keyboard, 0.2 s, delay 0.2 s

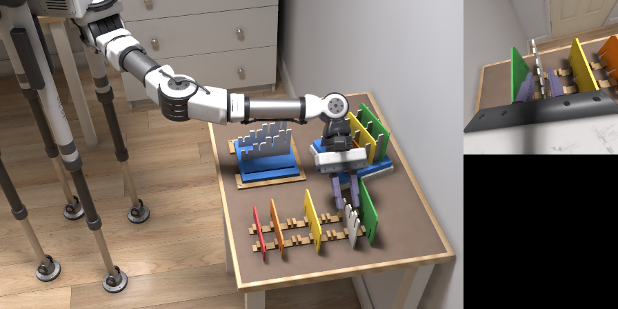R 235 996 802, 12 62 -78, -99 -1 -15, 28. Base. Camera 1881, -2 72 70, 100 3 0

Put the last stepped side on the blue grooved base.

> f2
